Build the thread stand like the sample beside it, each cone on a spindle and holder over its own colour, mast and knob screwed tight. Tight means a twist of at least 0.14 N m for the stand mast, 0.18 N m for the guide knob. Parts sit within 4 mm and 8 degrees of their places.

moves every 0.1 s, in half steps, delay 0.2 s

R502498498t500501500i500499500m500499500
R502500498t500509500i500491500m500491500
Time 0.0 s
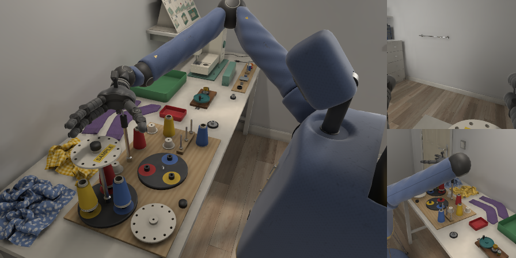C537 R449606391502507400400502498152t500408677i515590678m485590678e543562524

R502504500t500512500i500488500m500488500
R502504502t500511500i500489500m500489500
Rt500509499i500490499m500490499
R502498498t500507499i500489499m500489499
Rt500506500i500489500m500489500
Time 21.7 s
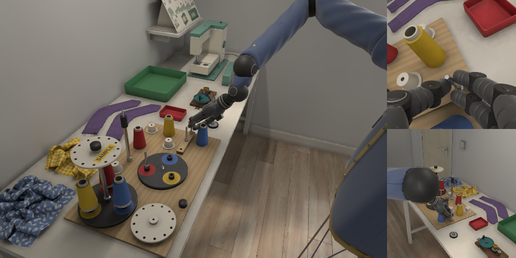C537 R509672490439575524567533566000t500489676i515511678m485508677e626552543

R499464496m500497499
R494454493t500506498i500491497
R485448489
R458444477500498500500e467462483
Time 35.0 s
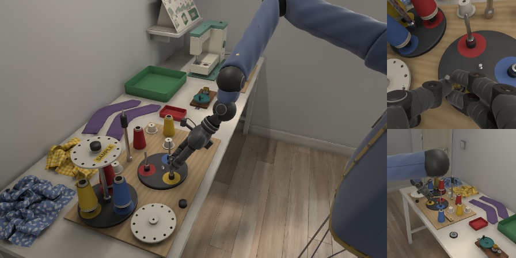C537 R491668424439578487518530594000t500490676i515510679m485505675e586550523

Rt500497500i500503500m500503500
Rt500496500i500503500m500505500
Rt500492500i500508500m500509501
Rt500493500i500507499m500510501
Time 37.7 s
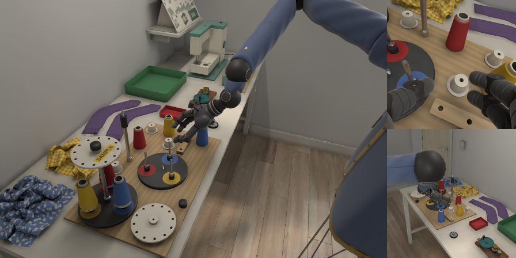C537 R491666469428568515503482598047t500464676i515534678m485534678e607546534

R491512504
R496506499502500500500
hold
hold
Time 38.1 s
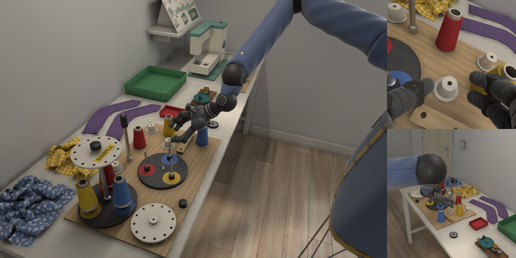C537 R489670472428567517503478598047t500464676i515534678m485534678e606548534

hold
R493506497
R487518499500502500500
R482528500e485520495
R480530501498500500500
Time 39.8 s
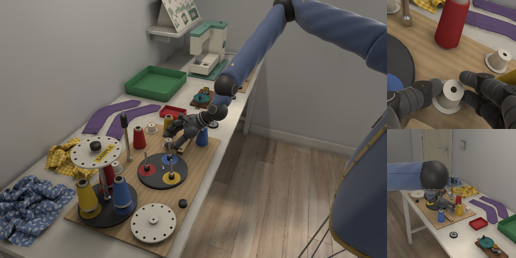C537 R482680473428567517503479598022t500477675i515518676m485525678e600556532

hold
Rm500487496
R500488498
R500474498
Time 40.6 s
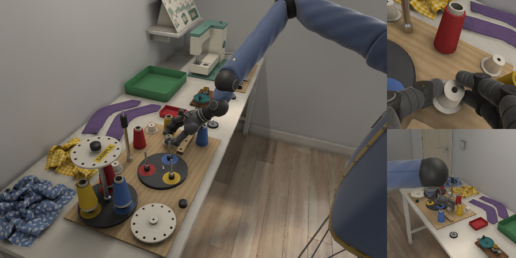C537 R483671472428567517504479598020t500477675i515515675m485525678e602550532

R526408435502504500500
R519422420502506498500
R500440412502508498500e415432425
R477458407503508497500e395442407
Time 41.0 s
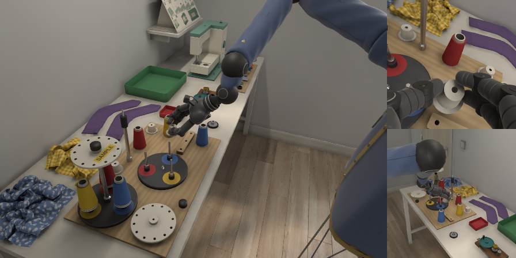C537 R488653460428567519506479598020t500478675i515515675m485525678e597534526

R450472409504508499500e386462399
R427486414504508499500e391484402
R415498425502506500500e406502413
R414510440
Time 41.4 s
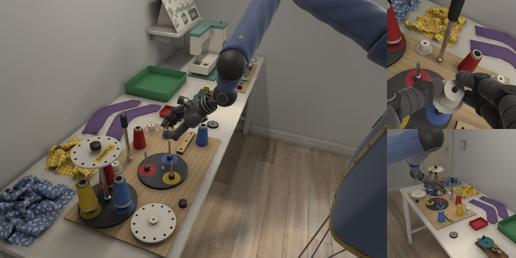C537 R481647445430567523510477597020t500478675i515515675m485525678e580526511

R429516457500502500500
R453520474500502500500
R478522486
R495518495
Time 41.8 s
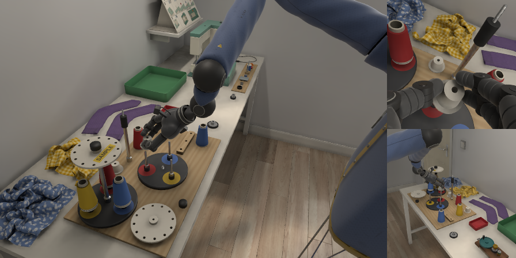C537 R464650434431568525513477596020t500478675i515515675m485525678e562529494

R500510498
hold
R501500496
R501498496
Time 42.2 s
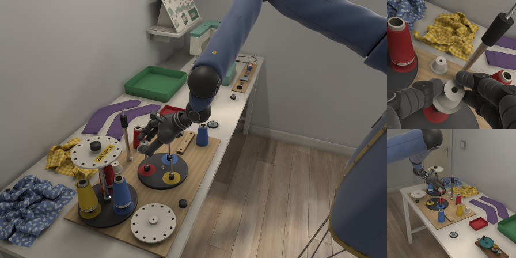C537 R463653434431568525513477596020t500478675i515515675m485525678e561531493

hold
R501498496502500500500
R503502495504500499500
R503502493504500499500
R503504493504500499500
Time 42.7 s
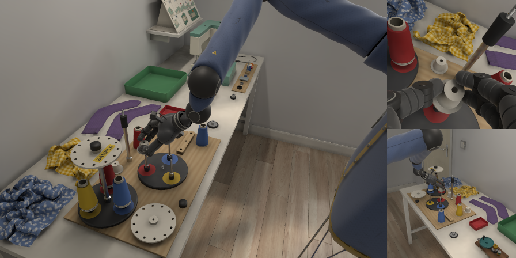C537 R463653433431568526513476596020t500478675i515515675m485525678e560531492

R503504495
R502506498t500507498m500486496
R502506498
R502506498
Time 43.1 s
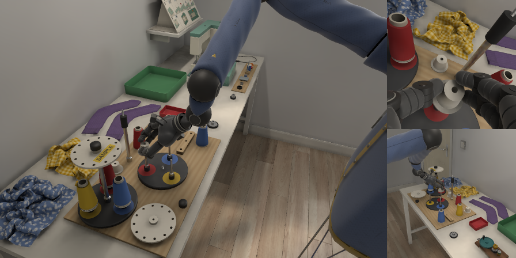C537 R464654433431567527513474596020t500478675i515515675m485525678e559532491

R502504498
hold
hold
hold
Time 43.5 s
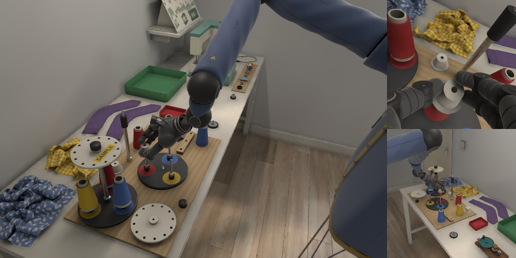C537 R464656433431567527513474596020t500477676i515515675m485525678e558533491

R500512498
R500528498
R500544498
R499550496
R501546496e490534500
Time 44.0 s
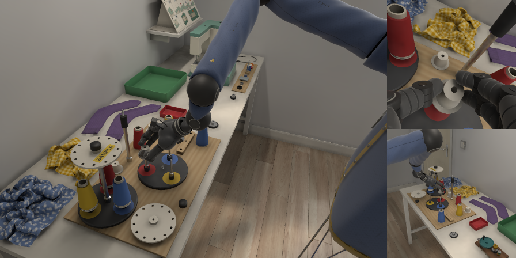C537 R464659433431568527513474596020t500477676i515515675m485525678e558535491

R501536496
R502522498500500500500
R501514496t500506499m500489497
R500504498t500502500m500496499
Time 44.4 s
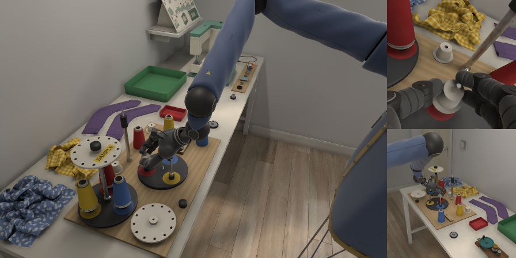C537 R464669433431568527513474596020t500477676i515515675m485525678e555543490

R502502498t500499500i500501500m500501500
Rt500498499i500502500m500502500
Rt500497499i500504500m500503499
Rt500496500i500505501m500504500
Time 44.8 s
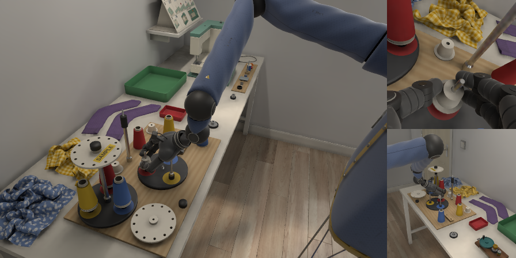C537 R464671433431568527513475596022t500476676i515515675m485526679e555543491

Rt500490501i500514502m500508500
Ri500514502m500506500
Ri500512502
Ri500507501
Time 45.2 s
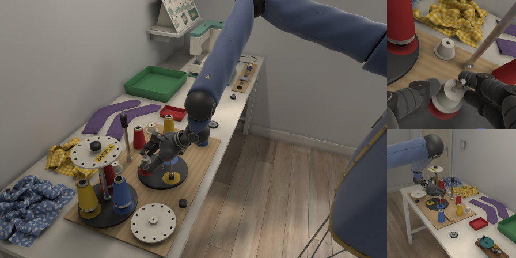C537 R464671433431568527513475596031t500471676i515521676m485530678e555544491

hold
Ri500502500
hold
hold
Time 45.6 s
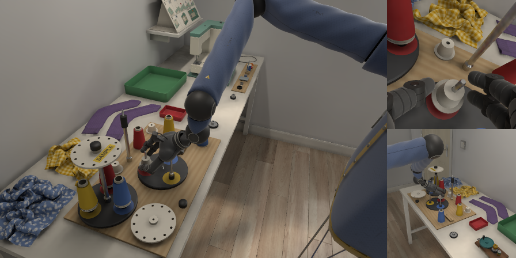C537 R464671433431568527513475596046t500465676i515533678m485534678e555543491

R507484494
R517468492t500495500i500505500m500504500
R528452496t500493500i500507500m500507500
R537444508498502500500m500506500
R539446536493506504500
R536454566490508509500
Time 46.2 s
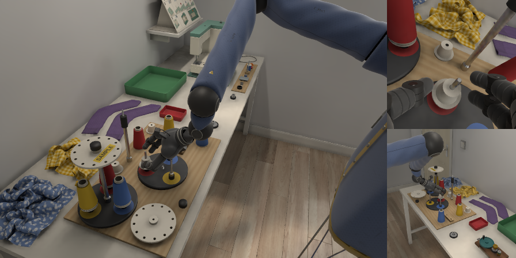C537 R468664432431568527513475596055t500460676i515538678m485538678e558537492

R523476589485510514500e593508602
R507496601479512517500e603530610
R485518604477514516500
R471532599481512515500
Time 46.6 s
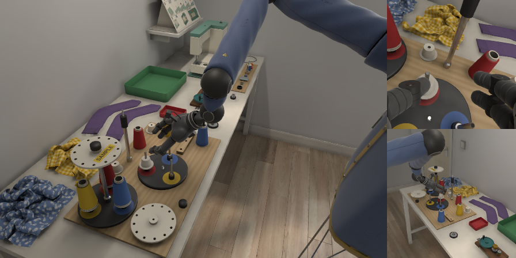C537 R474657447428565525520485597059t500458676i515540678m485540678e575537511

R466534577486508511500
R470526550492504508500
R477516524
R483510508
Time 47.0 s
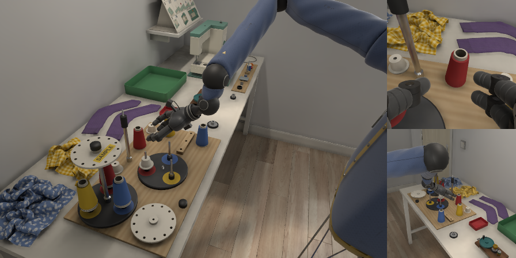C537 R469662464425562523528498596059t500458676i515540678m485540678e586545522

R490502500
R495498497
hold
hold
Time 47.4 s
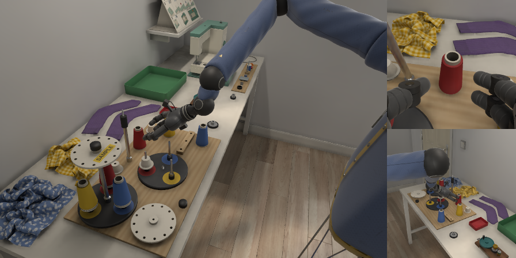C537 R465665468424561523529500596059t500458676i515540678m485540678e588548524

R490504500
R477510505
R467516508
R463518508
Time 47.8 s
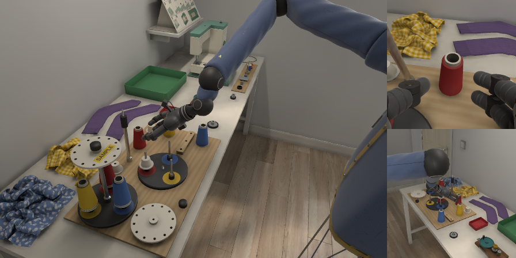C537 R463666469424561523529500596059t500458676i515540678m485540678e587550523

R463518507
R467516508t500504500i500496500m500496500
R475510506t500512500i500488500m500488500
R484506502m500488500
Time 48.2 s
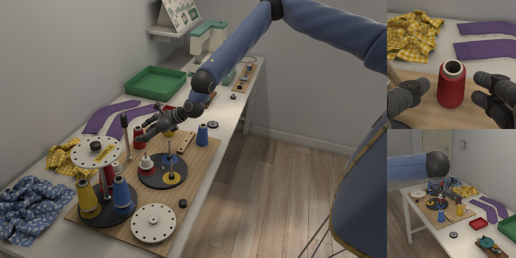C537 R455670471424561523529500596059t500459676i515540678m485540678e583553521

Rt500512500i500488500m500488500
Rt500501500i500499500m500499500
R502498498t500504499i500499500m500497499
Rt500507497i500497498m500494497
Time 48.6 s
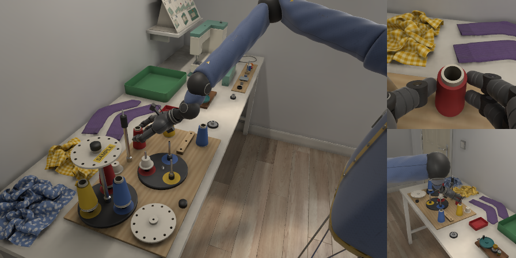C537 R453671472424561523529500596039t500468677i515529678m485531679e582554521

Rt500509497m500493498
Rt500510497i500494498m500491498
hold
hold
R501484496m500491498e502486498
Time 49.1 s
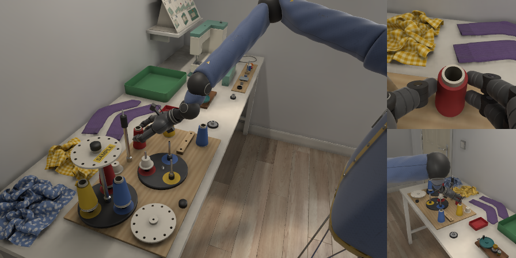C537 R453671472424561523529500596036t500470676i515528677m485530678e582554521

R504468491500498500500i500495499e504478499
R511448475
R521436458502496500500
R525422437
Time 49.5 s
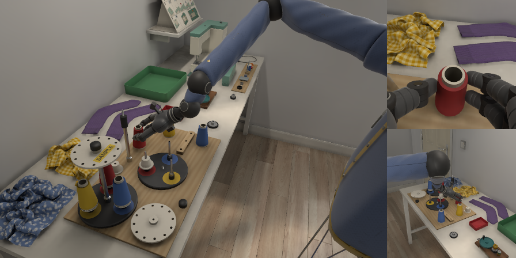C537 R453669471424561522528500596036t500470676i515528677m485530678e582551520

R525412422500496498500
R526414408500496498500e481442470
R527420402500496498500e472440459
R526438398502496498500e460452450
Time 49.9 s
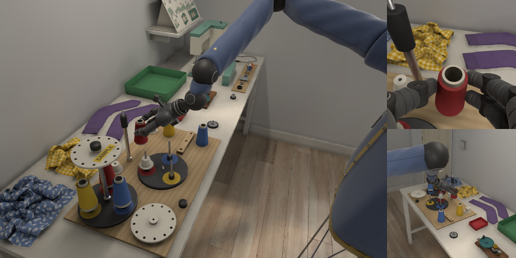C537 R459652458423561520525500597036t500470676i515528677m485530678e581539517

R527460402e455466449
R521484423e460484458
R513504450500500500500e471502474
R505514476e483514489
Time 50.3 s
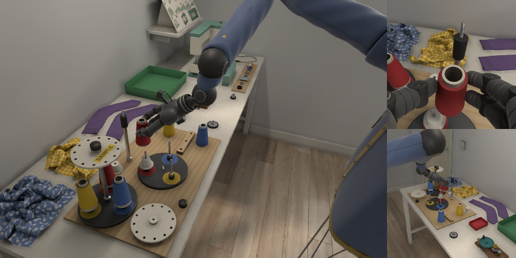C537 R464642440423562518523499597036t500470676i515528677m485530678e575531509

R502514491e494514499
hold
hold
hold
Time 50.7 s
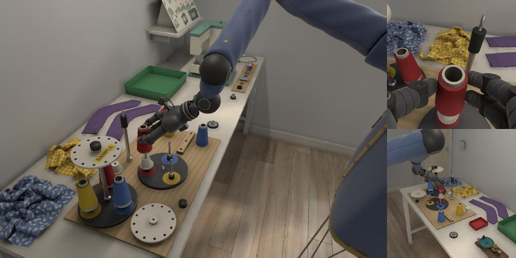C537 R465643434423562518523500597036t500470676i515528677m485530678e571532504

hold
R499516496500500498500
R499534496
R501550496502500498500
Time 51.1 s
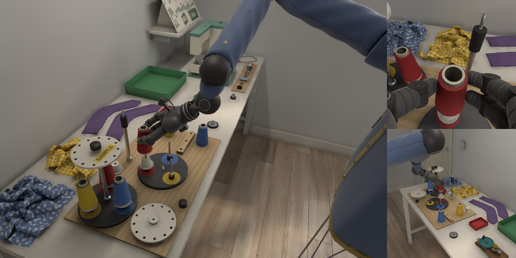C537 R465644434423562518522500597036t500470676i515528677m485530678e570532504

R501552496
R501550496
R502542498
R502530498
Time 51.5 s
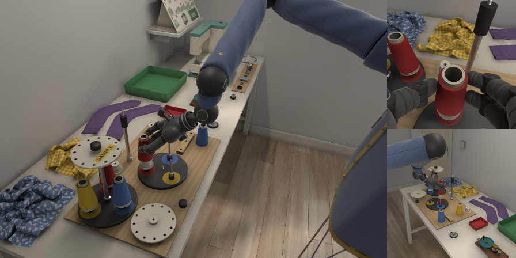C537 R465656433424563518522499597036t500470676i515528677m485530678e567541504

R501516496t500507498i500496499m500493498
R501506496t500502500i500499500m500498500
Rt500499500i500501500m500501500
Rt500498500i500502500m500502500
